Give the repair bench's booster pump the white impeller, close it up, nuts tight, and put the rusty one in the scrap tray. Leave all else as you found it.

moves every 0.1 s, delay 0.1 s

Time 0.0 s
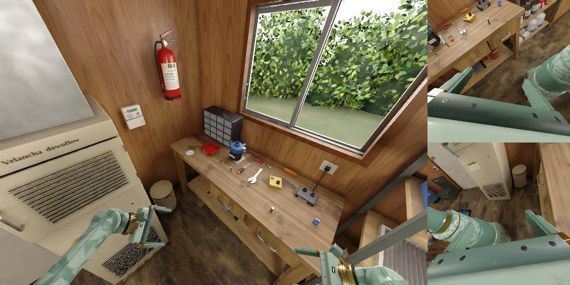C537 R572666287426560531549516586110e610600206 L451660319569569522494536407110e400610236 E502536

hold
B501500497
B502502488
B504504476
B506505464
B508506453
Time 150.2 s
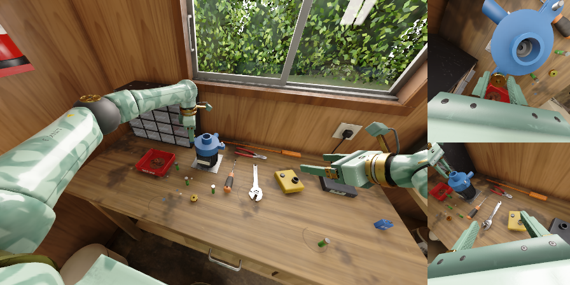C542 R575584322466565568590500544090e634560225 L474608382500600500510500401039e431545324 E517541

hold
hold
L500499500500503500481
L500499500500510500500
L500499499500530500500
L500499499500550500500
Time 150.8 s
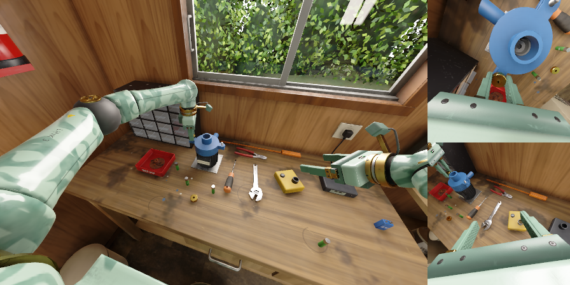C542 R575584322466565568590500544090e634560225 L474608382500600500491500400028e431545324 E517541

L500499499500560500500
L500499499500563499490
L500499499500563499500
L500499499500562499500
L500500499500562500500
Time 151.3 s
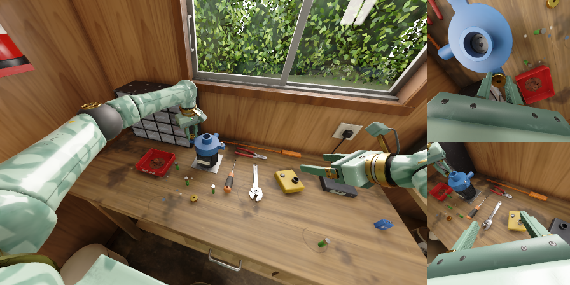C542 R575584322466565568590500544090e634560225 L473608382500600500407500463028e431550324 E517541

L500499499500562499500
L500499500500562499500e500504500
L500500499500563499500
L501500499500563499500
L501500499500563499500
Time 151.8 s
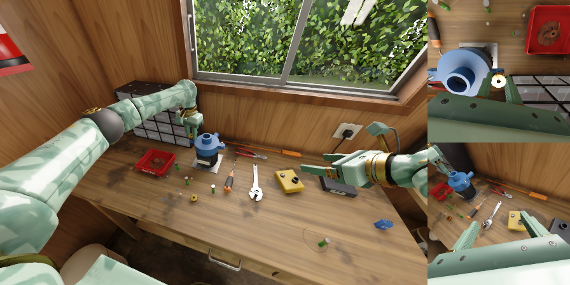C542 R575584322466565568590500544090e634560225 L473607382499600500426499568027e431553324 E517541

L501500499500562499500
L501500499499563499500
L501500499499563499500
L501500499499562499500
L501500498499562499500
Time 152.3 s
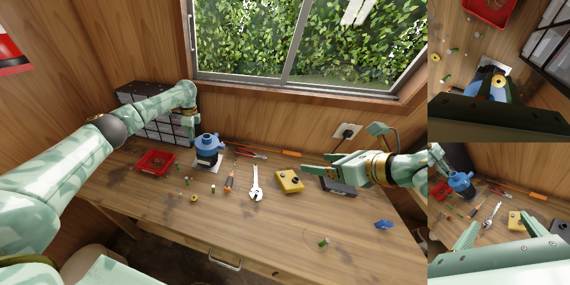C542 R575584322466565568590500544090e634560225 L473608382500600501529500596027e432557323 E517541

L501500498499558499512
L501500498499534500500
L500499499500505500500
L500499500500473500500e498494500
L499500500500450500500
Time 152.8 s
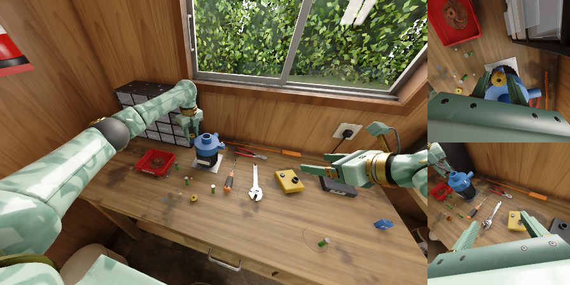C542 R575584322466565568590500544090e634560225 L474608382500600500562500579039e432558323 E517541

L499500499500439500500
L499499499500438500500
L500499500500438500500
L500499500499438500500
L500500500500438500500
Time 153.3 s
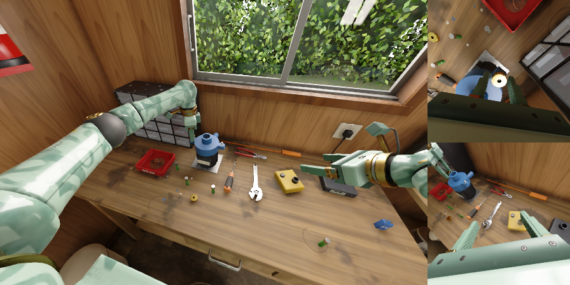C542 R575584322466565568590500544090e634560225 L473608382500600500457500590039e431555323 E517541

L500499499500438500500
L500499499500438500500
L500499500500438500500e499490501
L500500500500437500500
L500500499500437500500
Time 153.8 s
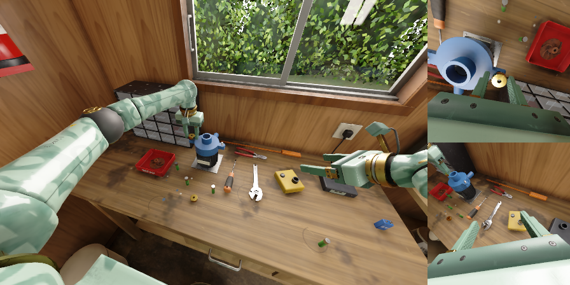C542 R575584322466565568590500544090e634560225 L474608382500600500400500500039e431550324 E517541

L500499499500438500500
L499499500500437500500
L500499500500438500500
L500499499500438500500
L500499499500438500500
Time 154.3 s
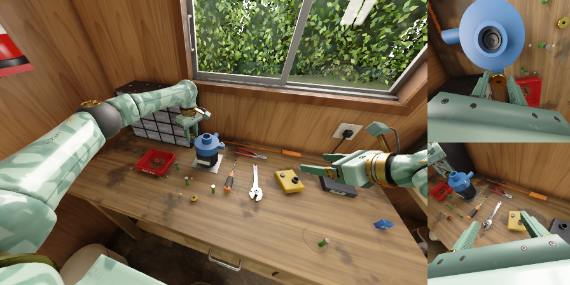C542 R575584322466565568590500544090e633560225 L474608382500600500467500406039e431547324 E517541

L499500499500443500481
L500500500500466500500
L500499499500496500500
L500499499500527500500
L500499499500550500500e500503500
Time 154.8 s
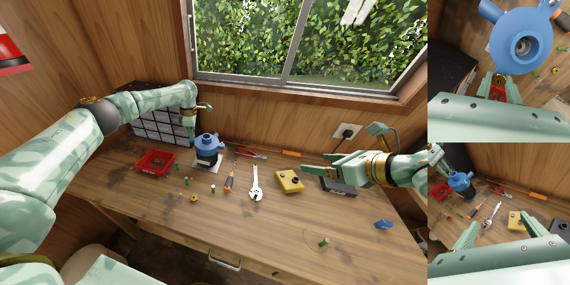C542 R575584322466565568590500544090e634560225 L474608382500600500491500400029e431546324 E517541

L500499499500561500500
L500499499500562500500
L500499499500562500500
L500499499500562500500
L500499499500562499500
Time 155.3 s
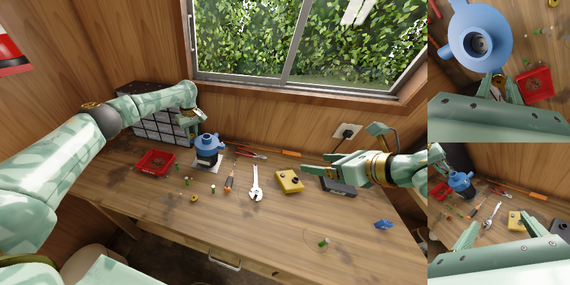C542 R575584322466565568590500544090e634560225 L474608382500600501407500463029e430550324 E517541

L500499499500562499500
L500499499500563500500
L500499499500562500500
L501499499500562500500
L501499499500563500500
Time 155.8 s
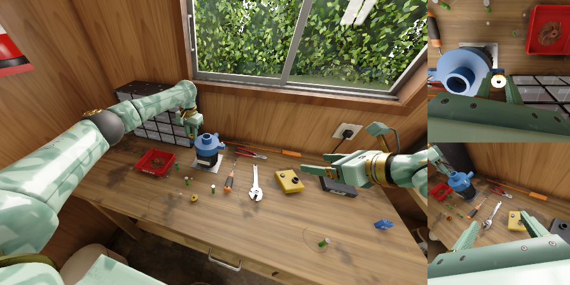C542 R575584322466565568590500544090e634560225 L473608382500600501426500568029e431554323 E517541

L501499499500562500500e502503500
L501499499500563500500
L501499499499563500500
L501499499499563500500
L501499498500563499500
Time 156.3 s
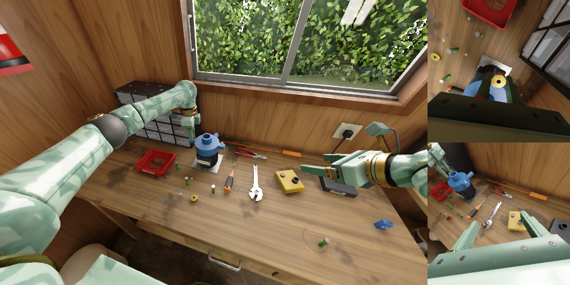C542 R575584322466565568590500544090e634560225 L473608382500600500529500596029e432557323 E517541

L501499498500557499510
L501499498500534500500
L501499498500506500500
L501499498500474500500
L501499498499452500500
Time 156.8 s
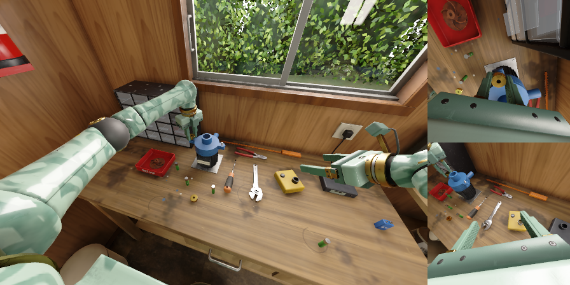C542 R575584322466565568590500544090e634560225 L473608382500600500562500578029e432558323 E517541

L501499498500441500500
L500499499500438500500
L499500500500439500500
L499500500500440500500e498490502
L500500499500440500500
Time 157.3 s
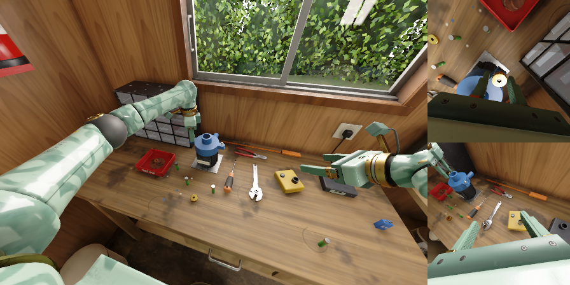C542 R575584322466565568590500544090e634560225 L474608382500600500461500592039e431555323 E517541

L500499500500440500500
L500499499500440500500
L500499500500440500500
L500499500500440500500
L500499500500440500500
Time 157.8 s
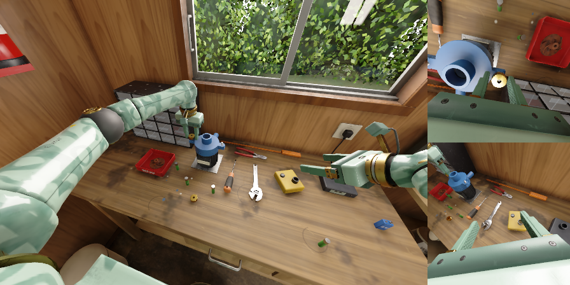C542 R575584322466565568590500544090e634560225 L474608382500600500400500509039e431551324 E517541

L500499499500440500500
L500500499500440500500
L499500500500440500500
L500499500500440500500
L500499499500439500500
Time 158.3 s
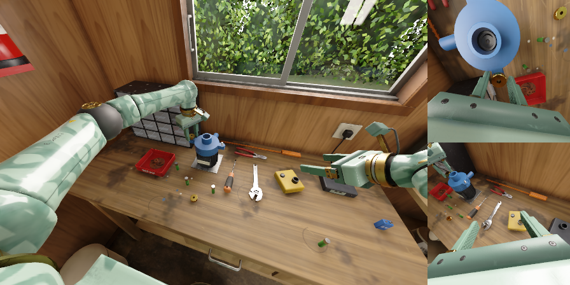C542 R575584322466565568590500544090e634560225 L474608382500600500445500417039e431548324 E517541

L500499499500443500500e500490501
L500499499500464500500
L500499500
hold
hold
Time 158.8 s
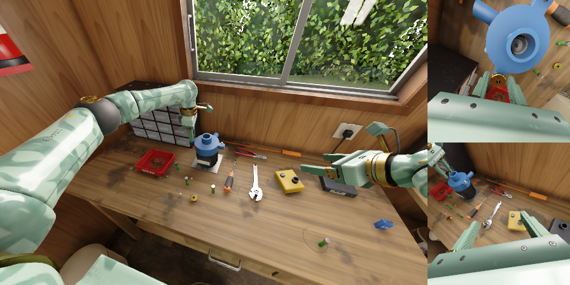C542 R575584322466565568590500544090e634560225 L474608382500600500496500400039e431545324 E517541

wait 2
L500500499500503500477
L500500499500509500500
L500500499500527500500
L499500499500544500500
L499500499500554500500
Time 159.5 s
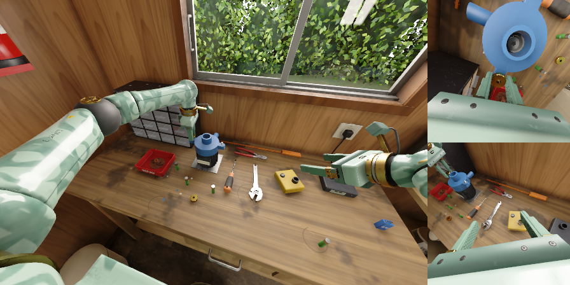C542 R575584322466565568590500544090e634560225 L474608382500600500470500404029e431547324 E517541

L500500499500556499500
L500500499500555499500
L500500500500554499500
L500500500500550500500
L500500500500545500500
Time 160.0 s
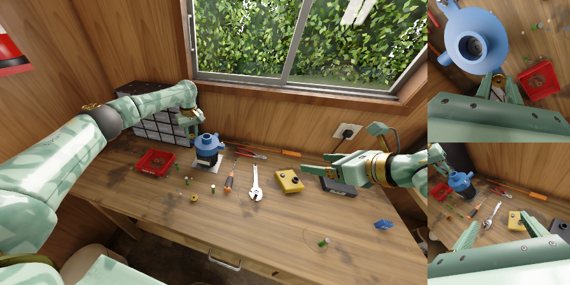C542 R575584322466565568590500544090e634560226 L473608382500600500404500472029e431551324 E517541

L500500500500542499500
L500500500500542499500
L500500500500542499500
L501500500500542499500e501501500
L501500500500541499500
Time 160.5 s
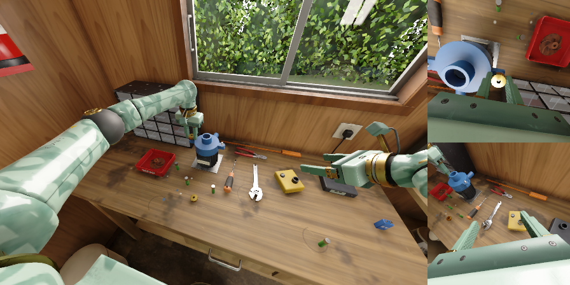C542 R575584322466565568590500544090e634560226 L473608382500600500411500546029e431553324 E517541

L501500499500542499500
L501500499500542500500
L501500499500542500500
L501500499500542500500
L500499500500498500500
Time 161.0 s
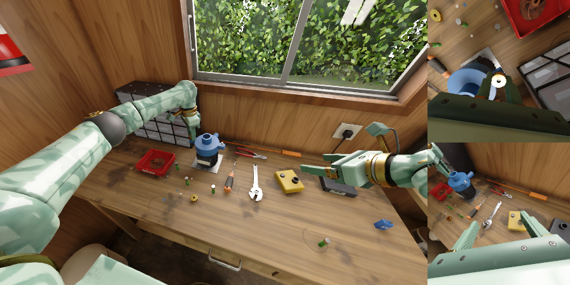C542 R575584322466565568590500544090e634560225 L473608382500600500465500594029e432555323 E517541

hold
L499499499
hold
hold
L499499499500507500500
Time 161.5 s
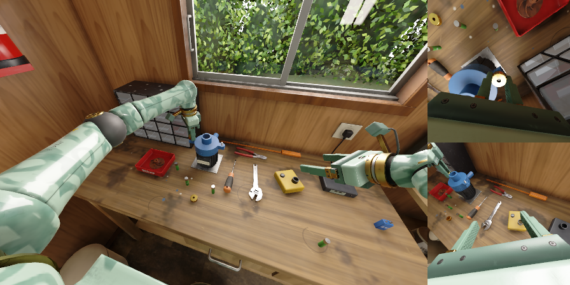C542 R575584322466565568590500544090e633560225 L473608382500600500456500590027e431555323 E517541

L498500498500512500500
L498500498500511500500
hold
hold
L499500499499502500518
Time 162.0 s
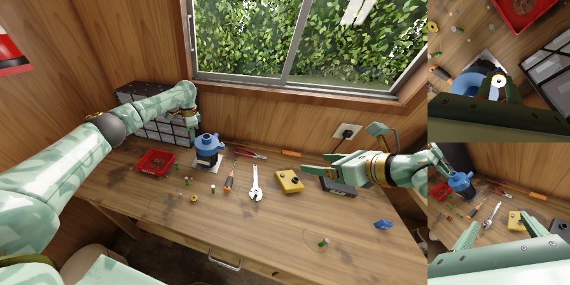C542 R575584322466565568590500544090e633560225 L473608382500600500465500594028e431555323 E517541

hold
hold
L500499499
L500497499
L500484499
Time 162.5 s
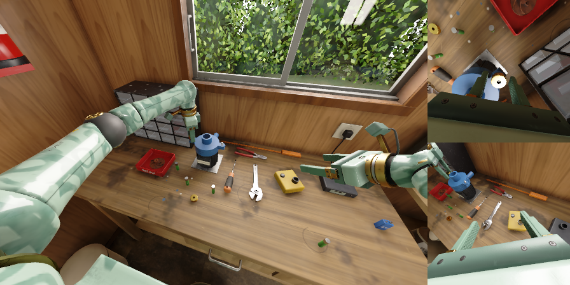C542 R575584322466565568590500544090e633560225 L473608382500600500466500594046e431555323 E517541

L500472498500498500500
L501473489500494500500
L502484477500490500500
L503501460500483500500
L504515446500476500500
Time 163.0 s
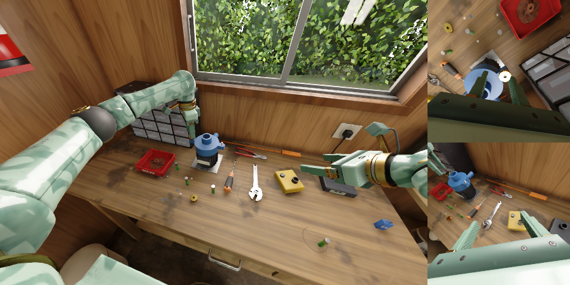C542 R575584322466565568590500544090e633560225 L474599373500600501453500588046e423551322 E517541

L504527439499470500500
L505533438499468500500
L506537440498467500500
L505539440498467500500
L505539443499469500500
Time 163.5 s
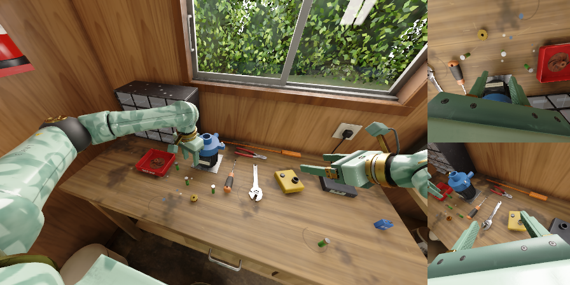C542 R575584322466565568590500544090e633560225 L477616343500600501413500550046e410556317 E517541

L504538447499473500500
L504533457499479499500
L503525470499486499500
L502514484500493500500
L501504495500498500500
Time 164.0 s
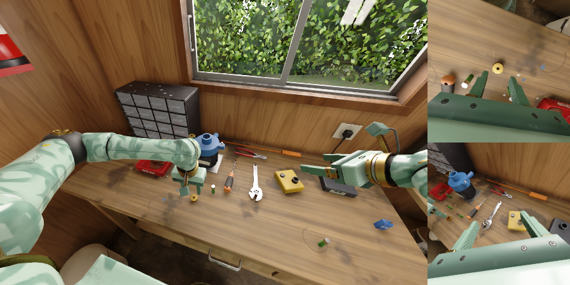C542 R575584322466565568590500544090e634560225 L479631324500600500402500519046e409563314 E517541

L500500499
hold
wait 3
L499500501
hold
hold
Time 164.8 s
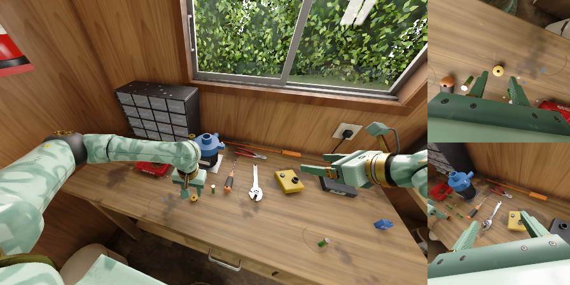C542 R575584322466565568590500544090e634560226 L479631324500600500402500519046e409563314 E517541

hold
L501509500
L501518500
L501521499
L500518499
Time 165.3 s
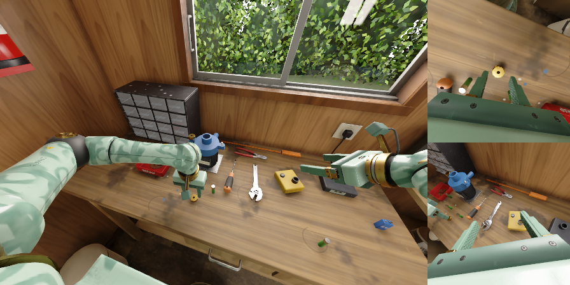C542 R575584322466565568590500544090e634560225 L479636324500600500402500519046e410566314 E517541

L500515500
L500512500
L500509499
L500506499
L500503500
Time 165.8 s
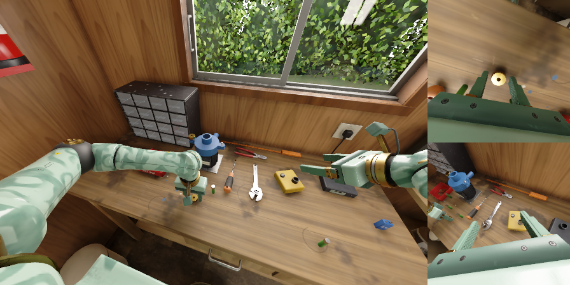C542 R575584322466565568590500544090e634560225 L479643324500600500402500519046e410569313 E517541

hold
L500500500
L500500500500500500470
hold
hold
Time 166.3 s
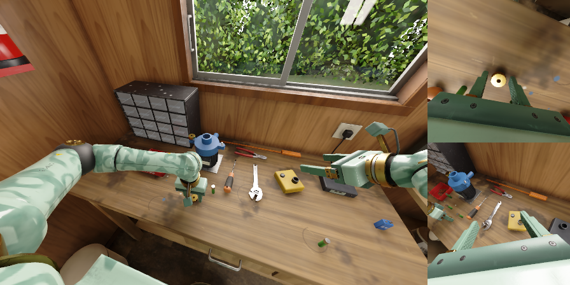C542 R575584322466565568590500544090e634560225 L479643324500600500402500519030e411570313 E517541

hold
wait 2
L501488501500497500500
L503476505500493500500
L510464516500486500500
L517459526500478500500
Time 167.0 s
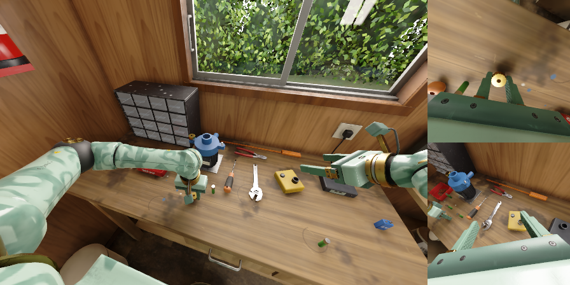C542 R575584322466565568590500544090e634560226 L480637326500600500401500512029e411565315 E517541

L523456535500470500500
L525457539500466500500
L526459541500465500500
L526460542500464501500
L527461543501463500500
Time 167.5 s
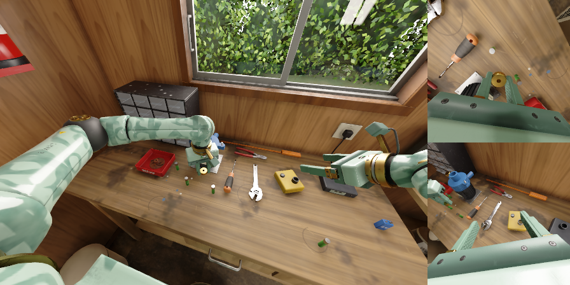C542 R575584322466565568590500544090e634560225 L492615345500600500410500457029e426551323 E517541

L528462543501464500500
L528464542501467500500
L526467540501471500500
L521475534501478500500
L515484525501485500500
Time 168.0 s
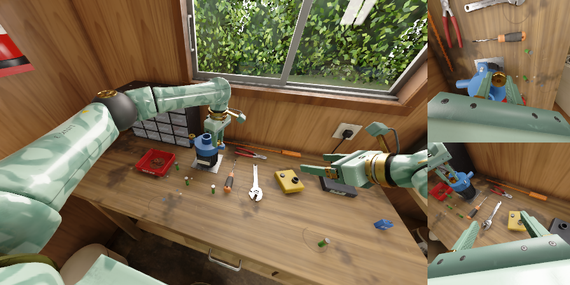C542 R575584322466565568590500544090e633560225 L506597367500600499449499414029e449540325 E517541

L508493513501492500500
hold
hold
hold
hold
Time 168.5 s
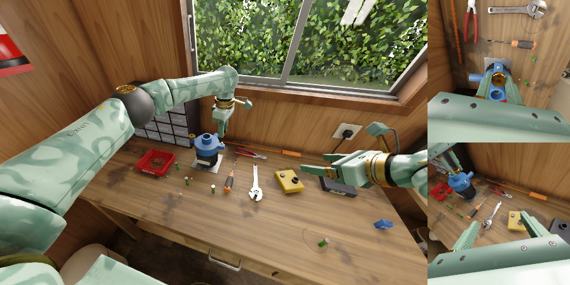C542 R575584322466565568590500544090e634560225 L509594371500600500458500409029e454539325 E517541

hold
L499500499
hold
hold
hold
L501507499
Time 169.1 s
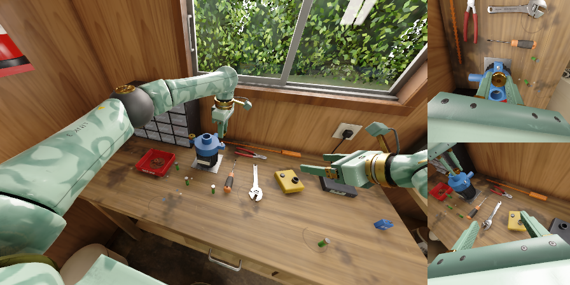C542 R575584322466565568590500544090e634560225 L509594371500600500458500409029e454539325 E517541

L501514500
L501517500
L501516500
L500515499
L500513499
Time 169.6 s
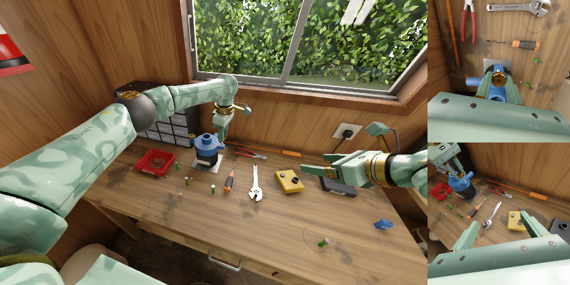C542 R575584322466565568590500544090e633560225 L509602371500600500458500409029e455544324 E517541

L499510499
L500507500
L500504500
hold
L500503500500500500500
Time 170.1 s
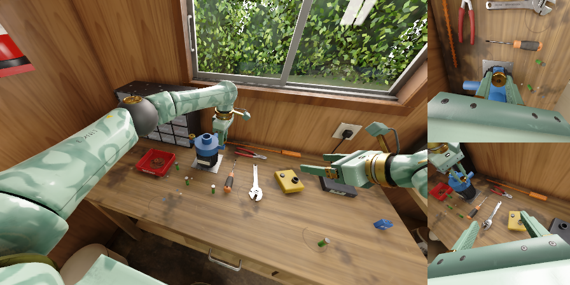C542 R575584323466565569590500544090e634560226 L509605372500600500458500409029e455545325 E517541

hold
hold
L499501500
L498499500
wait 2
L499500499
